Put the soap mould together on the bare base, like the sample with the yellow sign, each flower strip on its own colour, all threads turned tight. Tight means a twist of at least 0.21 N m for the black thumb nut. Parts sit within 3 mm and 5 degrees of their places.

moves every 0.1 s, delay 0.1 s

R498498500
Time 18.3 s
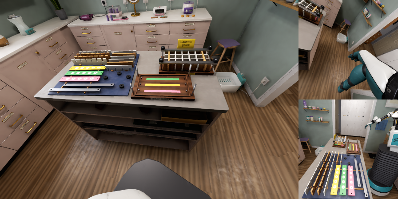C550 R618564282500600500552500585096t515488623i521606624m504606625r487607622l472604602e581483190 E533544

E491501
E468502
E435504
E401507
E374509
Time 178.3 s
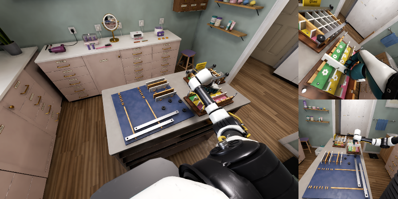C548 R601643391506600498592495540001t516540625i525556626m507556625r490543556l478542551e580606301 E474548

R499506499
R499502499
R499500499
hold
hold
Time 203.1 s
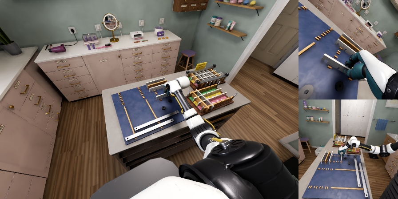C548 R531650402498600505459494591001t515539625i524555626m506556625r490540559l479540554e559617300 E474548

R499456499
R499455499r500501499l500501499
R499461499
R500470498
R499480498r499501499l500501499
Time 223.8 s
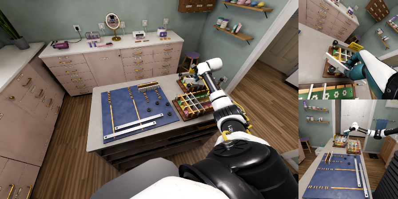C548 R587629415501600506515494599001t515539624i523556625m506554625r490543556l478542551e581597308 E474548

R504497480500518500500
R505497476500522501500
R506498473500525501500
R506499472500526501500
R506498472500527500500
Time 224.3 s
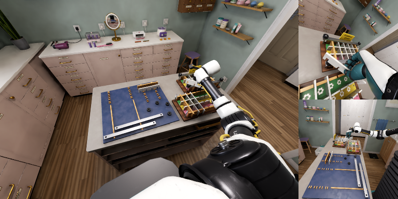C548 R589629405502600506548494587001t515539624i523556625m506554625r490543556l478542551e587598301 E474548

R506498472499527500500
R506498472499527501500
R505499472499527501500
R506499473500527501500t500514495
R505500475499524501500
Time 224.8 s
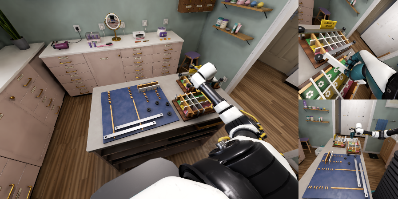C548 R593629392503600505581495558001t515539624i523556625m506554625r490543556l478542551e589599297 E474548

R504503478499520501500
R502511485499514500500
R501520491499509500500
R500524496
R500521498
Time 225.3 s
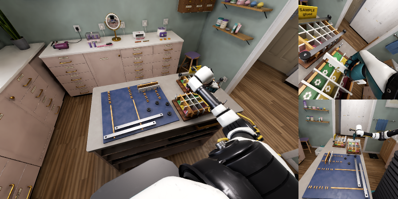C548 R595636386503600503592496539001t515539624i523556625m506554625r490543556l478542551e587603296 E474548

R499513499
hold
hold
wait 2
R501497501
R502496501499500499500
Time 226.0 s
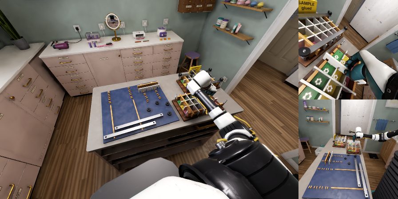C548 R595640386503600503592496539001t515539624i523556625m506554625r490543556l478542551e586605295 E474548

R502496501
hold
hold
R499499499501500500500
hold
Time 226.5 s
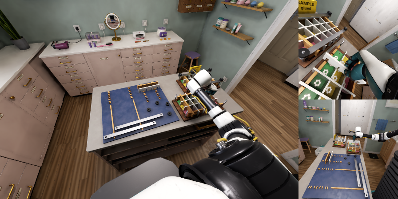C548 R595639386504600502592495539001t515539624i523556625m506554625r490543556l478542551e585605296 E474548

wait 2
R500498499
R500499499t499514495
R500502499
R499505499
R499508499
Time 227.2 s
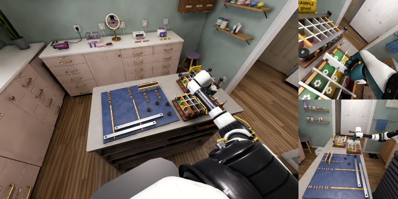C548 R596641386504600503592495539001t515539624i523556625m506554625r490543556l478542551e585605296 E474548

R499509499
R499508499
R499506499
R499503499
hold
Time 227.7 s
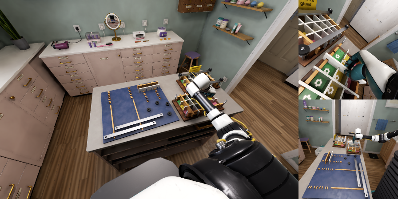C548 R596645386504600503592495539001t515539624i523556625m506554625r490543556l478542551e583607295 E474548

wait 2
R499500499499501501500
R499501499499502501500
R498502500
R498502500
R500501499
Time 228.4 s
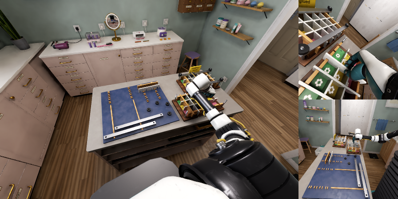C548 R595646386503600502593497538001t515539624i523556625m506554625r490543556l478542551e582608296 E474548

R501501498
R501502498
R499502499
hold
hold
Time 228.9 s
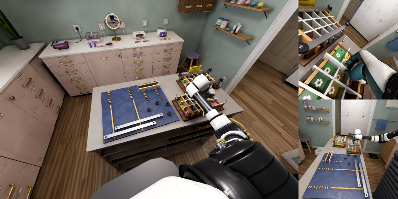C548 R596648386503600502593497538001t515539624i523556625m506554625r490543556l478542551e582609295 E474548

hold
hold
R499502499
R499505499
R499508499
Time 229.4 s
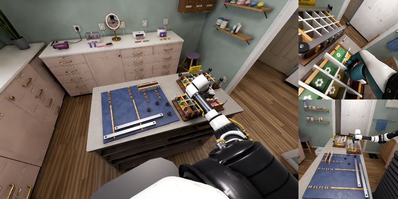C548 R596649386503600502593496538001t515539624i523556625m506554625r490543556l478542551e581609295 E474548

R499507499
R499506499
R499503500
R499501499
R499501499
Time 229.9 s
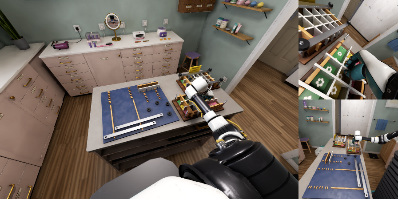C548 R596651387503600502593496538001t515539624i523556625m506554625r490543556l478542551e580610295 E474548

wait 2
R499499499t500507498i499497499m500496498
R499498499t500501500i500500501m500500501
Rt500498500i500502500m500502500
Rt500496500i500504500m500504500
Rt500492499i500508499m500508499r500499502l500499501
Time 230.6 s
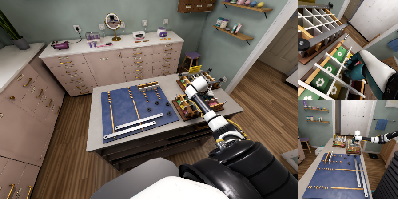C548 R595651386503600502593497538006t515536624i523558626m506557625r490543556l478542551e580610295 E474548

R499496499t500493500m500507500r500497504l501497503
R499488499i500504500r500499505l500499504
R500479499r500499503l500499503
R500471499r500500502l501499505
R499468499r500500502
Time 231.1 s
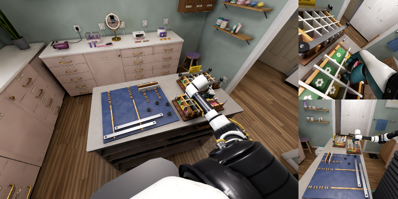C548 R596645386503600502593496538020t515529624i523564625m506564625r490541561l478539556e583608295 E474548

R499468499m501500500r500500502l501500504
R499473499r500500502
R499483499r500500502
Ri501499500r500500502
Rr500500502
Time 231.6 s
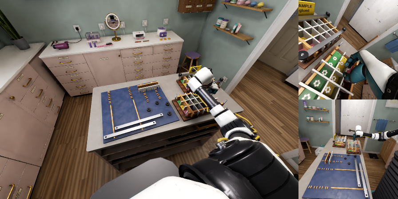C548 R596636386503600502593496538020t515529624i523564625m507563625r490541564l479539560e586603297 E474548

hold
Rr500499501
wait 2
B503500504
B511500516
B521500530
B526500536
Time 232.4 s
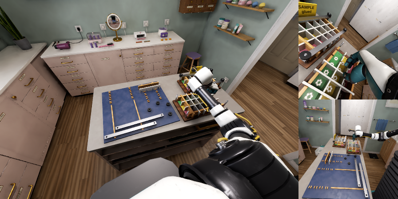C548 R595635387503600502593497538019t515529624i524563625m507563625r490540566l479539560e583603301 E474548

B523499531
B512499517
hold
hold
hold
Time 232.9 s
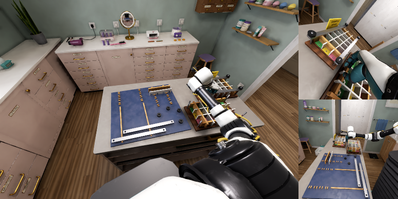C548 R596636385503600501593496538019t515529624i524563625m507563625r490540566l479539560e589602294 E474548

R499498500
hold
hold
hold
hold
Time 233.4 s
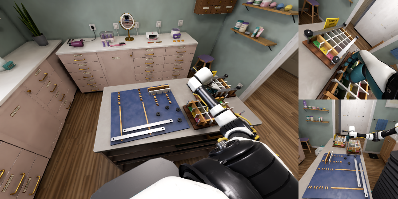C548 R596636386503600502593497538019t515529624i524563625m507563625r490540566l479539560e586603297 E474548

hold
R493498501500497500500t500502500i499499500
R486498506500493500500t500501500i499500500
R476498511500488500500
R469498515500484500500
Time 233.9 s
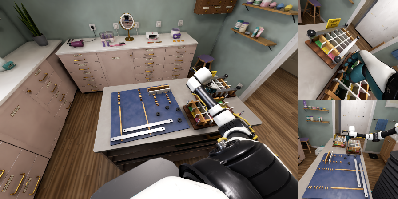C548 R592636388503600502590497543018t515530624i523563625m507563625r490540566l479539560e583605298 E474548

R460499519501480500500
R453499522501477499500
R449498524501474499500
R447498526500473500500
R447498526500473500500
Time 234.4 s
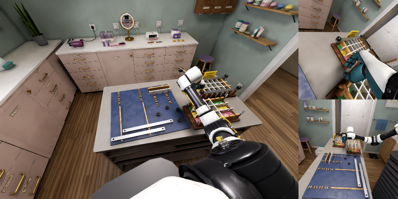C548 R572636398503600503569496572018t515530624i523563625m507563625r490540566l479539560e567612303 E474548

R446499526501473500500
R446499525501472500500
R446498526501472500500
R446497526501472500500
R446498525501472500500
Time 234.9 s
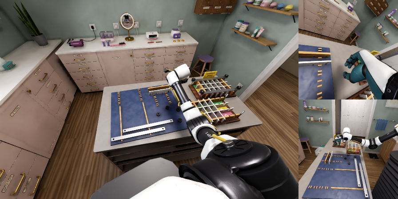C548 R547636410502600504531496595018t515530624i523563625m507563625r490540566l479539560e549612310 E474548

R446498525501473500500
R448498524501473500500
R452499523501475500500
R459504519501479500500
R472516513500485500500
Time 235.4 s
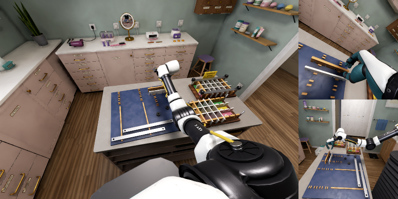C548 R523636422500600505488495599018t515530624i523563625m507563625r490540566l479539560e534604319 E474548

R484529506500491500500
R494532501
R498527499
R500514499
R500505498
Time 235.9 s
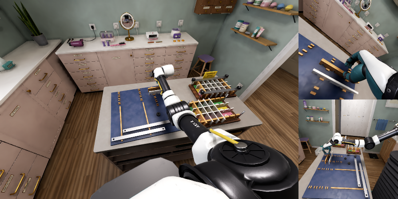C548 R517648425500600505477495597018t515530624i523563625m507563625r490540566l479539560e530602320 E474548

hold
hold
hold
R501505498500500501500
R501512497
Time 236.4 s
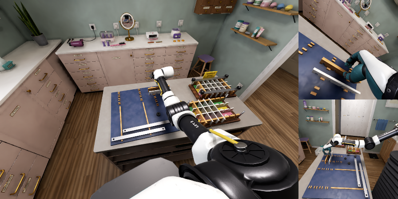C548 R517650425499600505477495597018t515530624i523563625m507563625r490540566l479539560e531603320 E474548

R501516497
R500514497
R500508498501500499500
hold
hold
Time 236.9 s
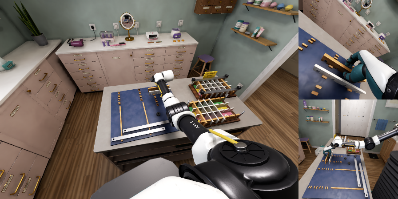C548 R517656425499600505477495597018t515530624i523563625m507563625r490540566l479539560e530603319 E474548

R499498498t500505500i501495500m500496500
hold
Rt500505500i500495500m500496500
Rt500505500i500494500m500496500
Rt500505500i500494500m500496500
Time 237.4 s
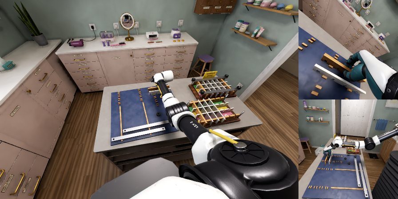C548 R517656425500600505477495597008t515535625i524558626m507559625r490540566l479539560e530603319 E474548

Rt500500499i500500499m500495500
Rt501507498i499496498m499499499
Rt502513495i498494497m499497497r500500497l500500498
Rt502519494i498492498m499495497
Rt502517494i498491497r500500497l501500497
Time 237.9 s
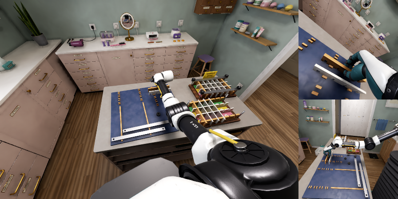C548 R517656425499600505477495597006t515537624i524557626m506558625r490540564l479539558e530603319 E474548

Rt502515495r500500497
Rm500493497r500500497l501500498
Rr500500497l500500498
hold
R500495498r500500497l500500498
R500489498
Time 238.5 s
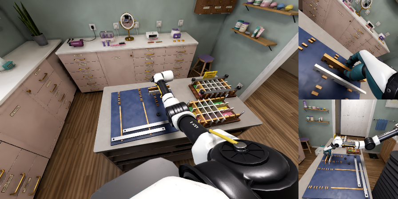C548 R517656425499600505477495597005t515537624i524557626m507558625r490540560l479539555e530603319 E474548

R500483498r500501498l500501498
R500477499
R499470498
R499461499r499501499l500501499
R499457498
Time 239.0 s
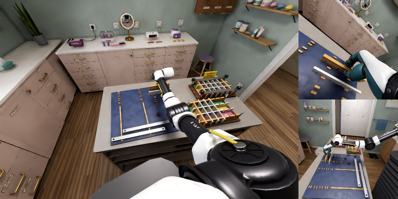C548 R517647424499600505477495597005t515537624i524557626m507558625r491541557l479540552e532604319 E474548

R500456499
R500462498r500502499l500501499
R499469498
R499480498499500500500
hold
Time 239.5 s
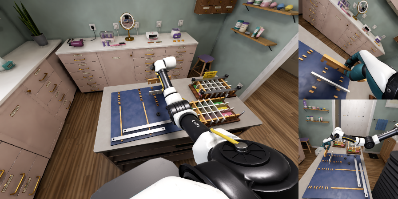C548 R517631424499600505477495597005t515537624i524557626m507558625r490543556l478542551e532601321 E474548

R500495499
hold
hold
hold
B500500495
B500499481
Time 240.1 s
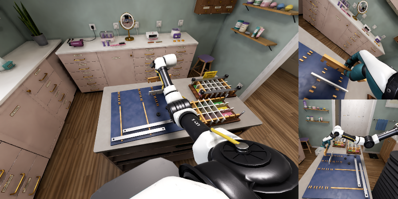C548 R517629424499600505477495597005t515537624i524557626m507558625r490543556l478542551e532600321 E474548

B500499463
B499499449
B499499443
B499498448
B499498462
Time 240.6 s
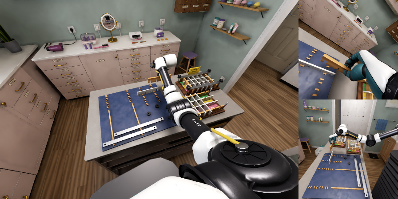C548 R517629424499600505477495597005t515537624i524557626m507558625r490543556l478542551e532600322 E474548

B499499482
hold
hold
hold
hold
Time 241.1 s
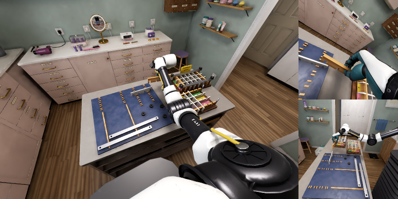C548 R517629424499600505477495597005t515537624i524557626m507558625r490543556l478542551e532600321 E474548

hold
R507498496500503500500
R515498493500507500500
R526498489500513500500
R534497486501517500500
